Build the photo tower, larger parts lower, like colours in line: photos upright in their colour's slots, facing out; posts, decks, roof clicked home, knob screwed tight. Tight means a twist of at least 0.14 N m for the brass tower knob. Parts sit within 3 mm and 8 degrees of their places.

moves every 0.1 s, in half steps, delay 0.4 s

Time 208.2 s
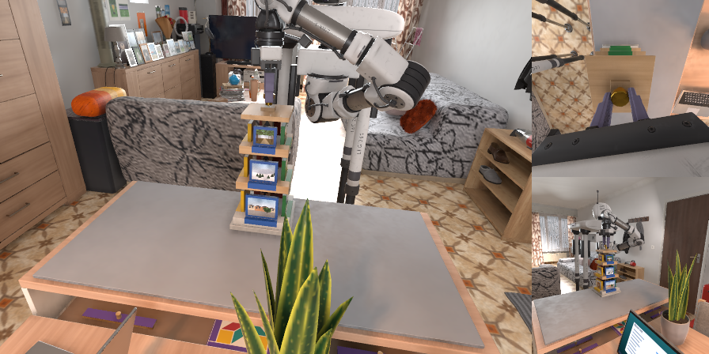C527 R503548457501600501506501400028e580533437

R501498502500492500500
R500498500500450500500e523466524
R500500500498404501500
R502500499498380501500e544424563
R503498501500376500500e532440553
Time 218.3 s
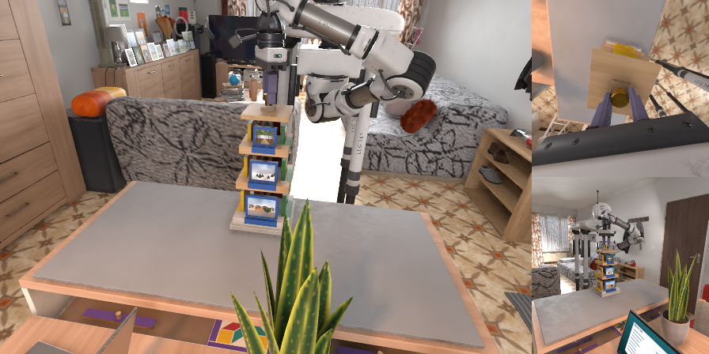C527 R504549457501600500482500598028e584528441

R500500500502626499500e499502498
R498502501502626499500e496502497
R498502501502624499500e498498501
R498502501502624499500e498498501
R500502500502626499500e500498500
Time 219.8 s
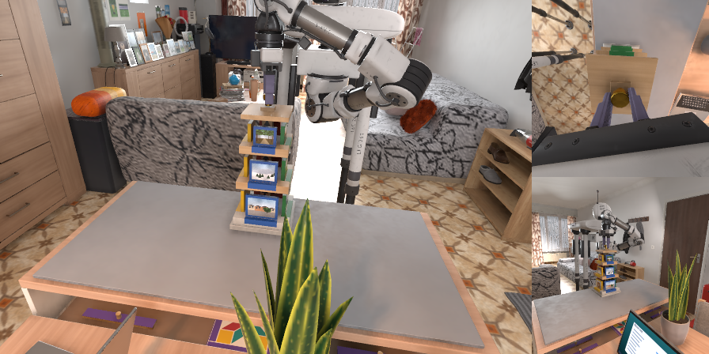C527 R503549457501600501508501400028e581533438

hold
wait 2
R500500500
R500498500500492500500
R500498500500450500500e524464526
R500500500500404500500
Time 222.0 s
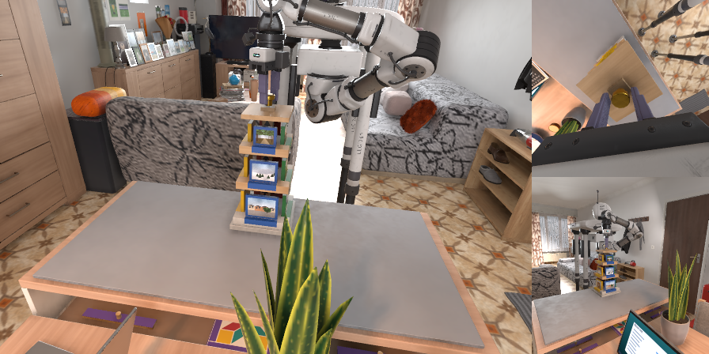C527 R503549457501600501547499588037e589518450

R499500498499376498500e498498501
R500500500499374498500e496502497
R498500501500374500500e500500500
R498500501498376501500e500500500
R500500500499384498463e499502498
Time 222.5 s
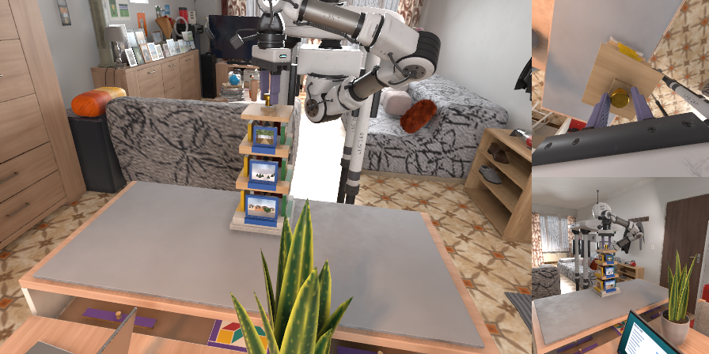C527 R503549457500600501441499581037e590518450

R500500500500424500500e498504496
R500500500500470500500
hold
hold
hold
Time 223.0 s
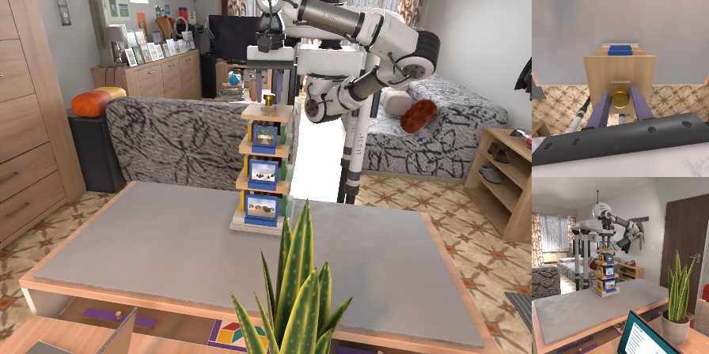C527 R503549457501600501401501484037e589518450

R500500500500508500500
R500500500500550500500
R500502500500596500500e471562445
R499502498500620500500e469558450
R499502498502624499500e482534473
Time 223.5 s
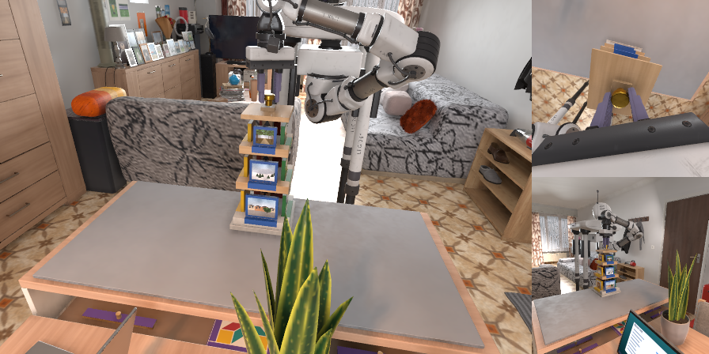C527 R503549457501600501404501471028e589519450

R500502500503624501500e495510494
R500502500501624502500e501506497
R500502500501624502500e503500501
R500502500503624501500e504498503
R500502500502626499500e500500500
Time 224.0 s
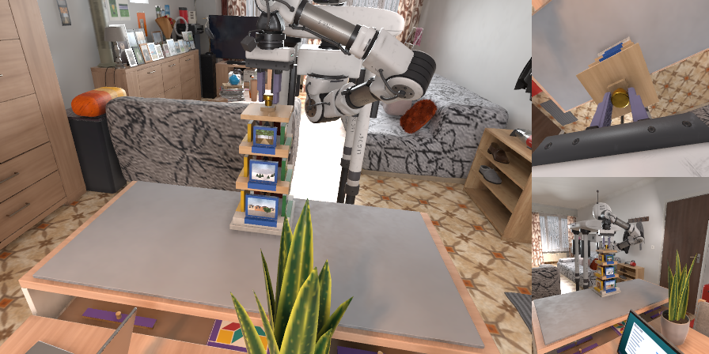C527 R503549457501600501412501548028e584529441

R500502500503626501500e499504498
R497502499503624501500e498506496
R497502499503624501500e500500500
R498502501502626499500e501498502
R500502500502626499500e500500500
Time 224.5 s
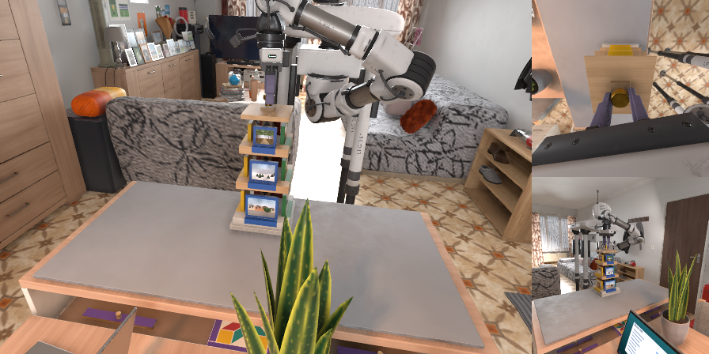C527 R504549457501600500505500600028e584529441

R500502500502624499500e499502498
R498502501502624499500e499500498
R498502501502624499500e497500499
R498502501500626500500e497502499
R498502501500626500500e501498502
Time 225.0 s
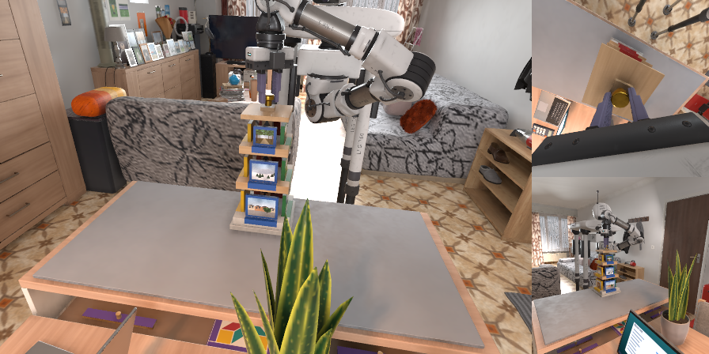C527 R503549457500600500592500539028e584529441

R498502501500626500500e499500498
R498502501500624500500e489514487
R498502501500616500500e484526481
R498502501500576500500
hold
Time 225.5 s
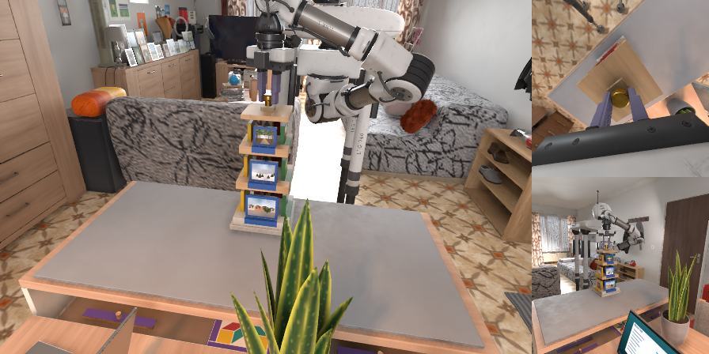C527 R503549457500600501575500434028e584529441

hold
R500502500
R500502500500500500510
R500502500500500500509
hold
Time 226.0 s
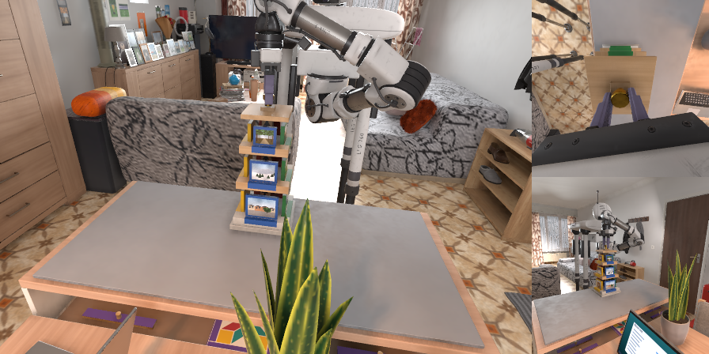C527 R503549457501600501506500400028e581533438

hold
R500500500500490500500
R500500500500450500500e521464525
R500498500500404500500
R502498499500380500500e542422564
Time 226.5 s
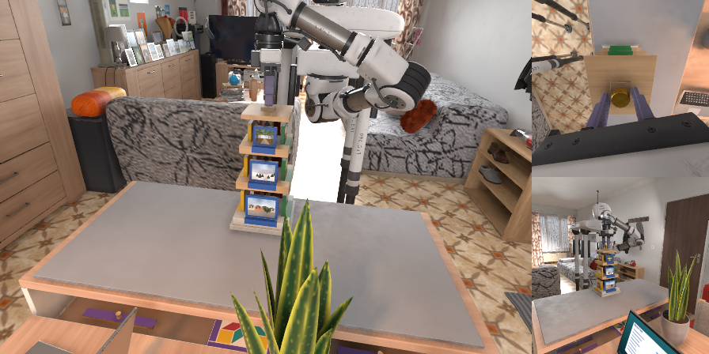C527 R503550457501600500506500400038e581534437

R502500499500376500500e531438554
R501500497500376500500e513472527
R499500498498376501500e504492509
R500500500498376501500e501500502
R501500502500376500500e499502498
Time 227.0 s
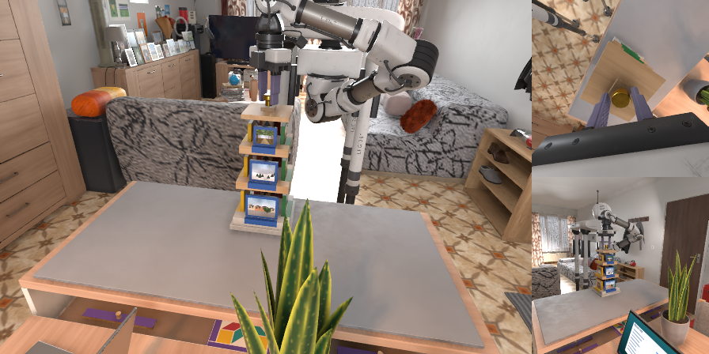C527 R503550457501600501568500426037e587523446

R502500499500376500500e500500500
R502500499500374500500e500500500
R500500500500374500500e502496504
R501500502500376500500e500500500
R500500500499376498500e500500500
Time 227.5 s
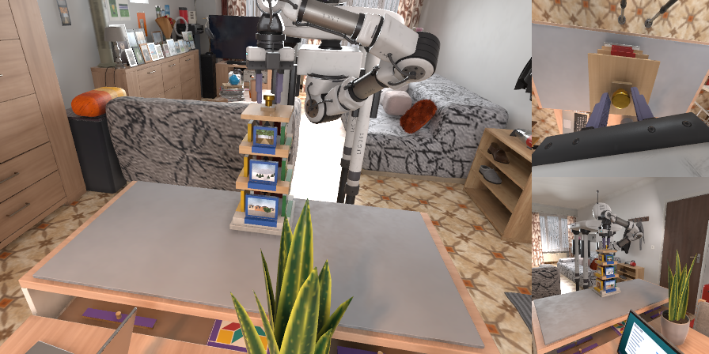C527 R503550457500600501596499528037e589519449

R500500500499376498500e500500500
R500500500500374500500e500502500
R501500502498374501500e503500501
R501500502497376499500e501498502
R500500500499376498500e498502496
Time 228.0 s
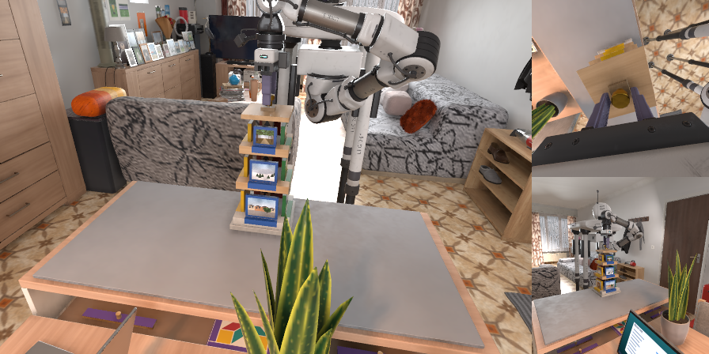C527 R503550457501600501516499599037e589519450

R498500501500374500500e500500500
R498500501500374500500e500500500
R500500500500376500500e498504496
R500500500500384500463e502496504
R500500500499424498500
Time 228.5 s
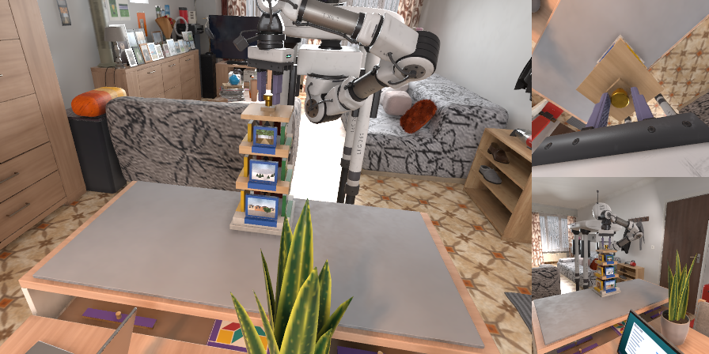C527 R503550457501600501418500557037e589518450

hold
hold
hold
hold
R500500500498508501500e497512490
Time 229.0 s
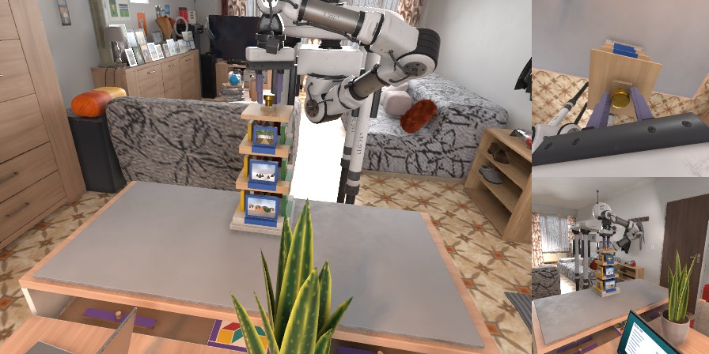C527 R503550457501600501404501471030e590517451

R500500500501550502500
R499500498501594502500
R499500498501618502500
R498500501501624502500e475546463
R498500501501626502500e489522483
R500500500501624502500e501504497
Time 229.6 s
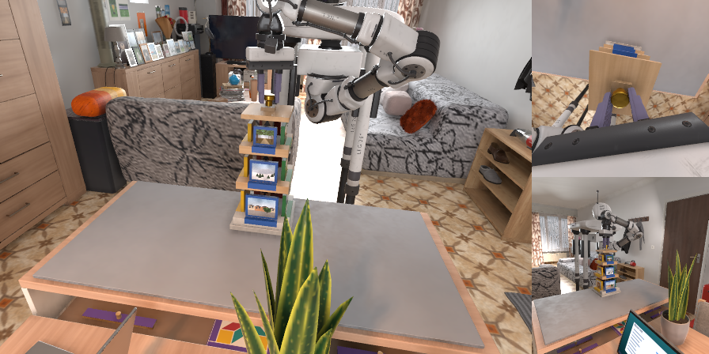C527 R503550457501600501401501485028e589520449

R500500500503624501500e506496504
R497500499503626501500e503500501
R498500501503626501500e503502501
R498500501503624501500e498508496
R498500501503624501500e499504498
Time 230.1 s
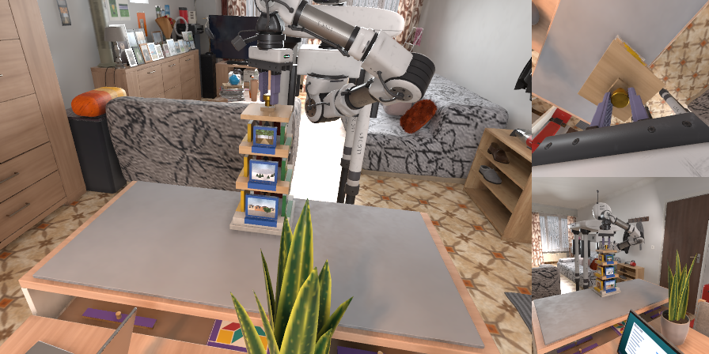C527 R504550457501600500441501581028e584529440

R497500499504626500500e504496503
R498502501504626498500e500498500
R498502501502624499500e500500500
R498502501502624499500e496504497
R498502501504626498500e497500499
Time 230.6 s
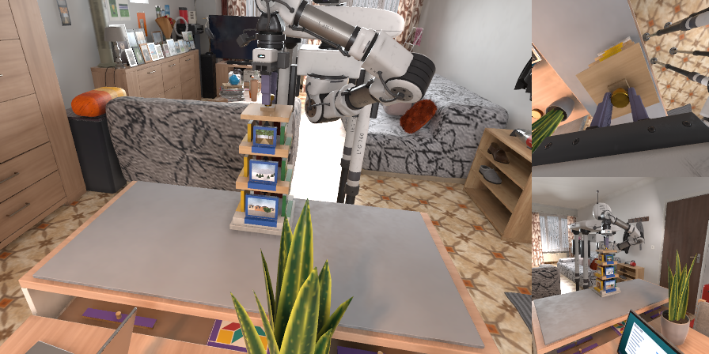C527 R503550457500600500547500588028e584529441

R498502501502626499500e496504495
R498502501502624499500e497498499
R498502501499624498500e500492504
R500502500500626500500e499496503
R501502502500626500500e486520485
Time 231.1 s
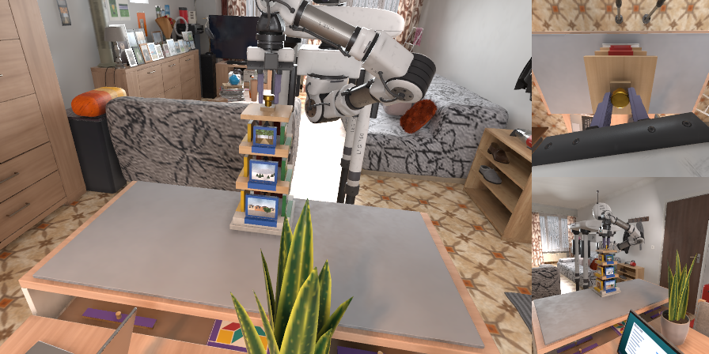C527 R503550457500600501600500495028e584529441

R498502501500618500500e472540469
R498502501500576500500
R500502500500532500500
hold
hold
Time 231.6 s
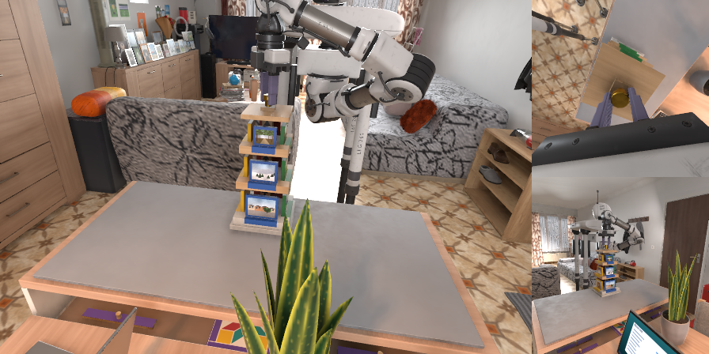C527 R503550457500600501539501408028e583531440

R500502500499502498526
hold
hold
hold
hold
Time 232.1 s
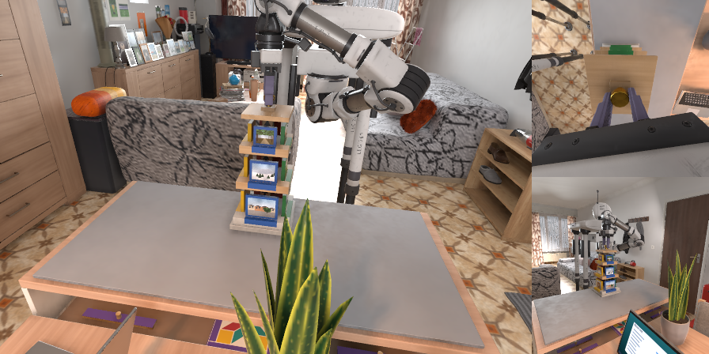C527 R503550457500600501507501400028e580535437

R500500500500502500500
R500496500
R498484501e501484506
R495468504501500502536e502472513
R479456508498502514500e498476510
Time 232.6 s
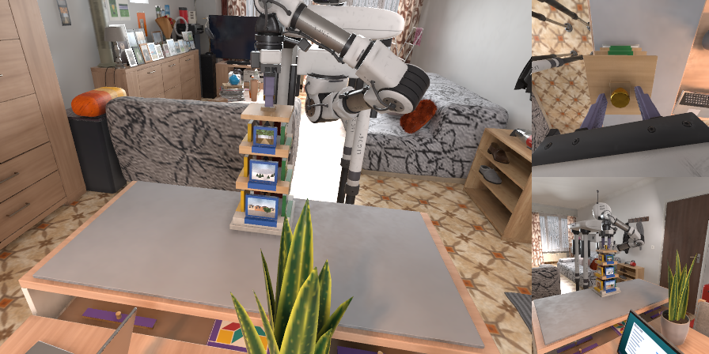C527 R503550457501600501507501400054e580535437

R457448512497504530500e492490502
R435444518496506542500e484498494
R424442522495508545500e476500492
R434446519493510532500
R453454514494512516500
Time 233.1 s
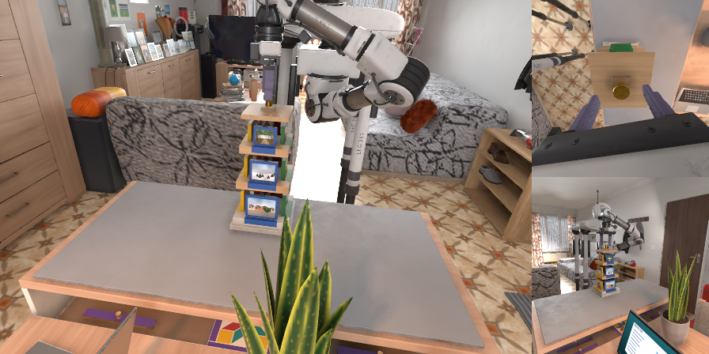C527 R501544458497600501506501400083e580531438

R470468508495510504500
R481480507496508497500
R491492504
R496498502499502498500
hold
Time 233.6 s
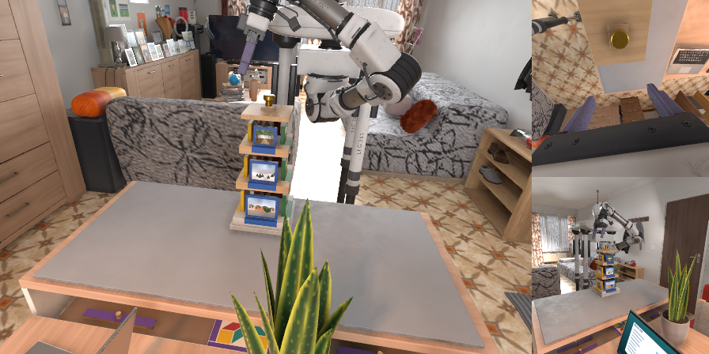C527 R486530463468595498498497400090e573528437

hold
hold
hold
hold
hold
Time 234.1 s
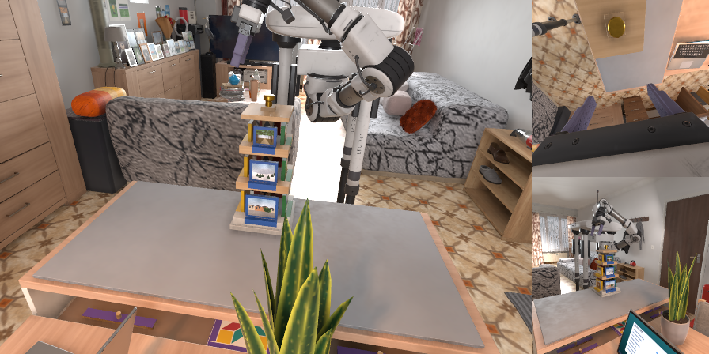C527 R483528464469595498494496400090e569526438

hold
hold
hold
hold
hold
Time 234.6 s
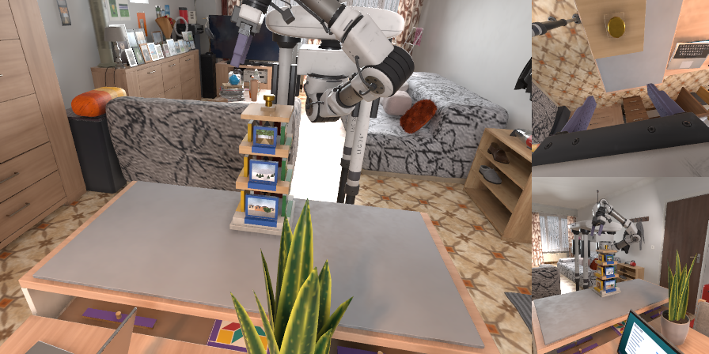C527 R483528464469595498494496400090e569526438

done
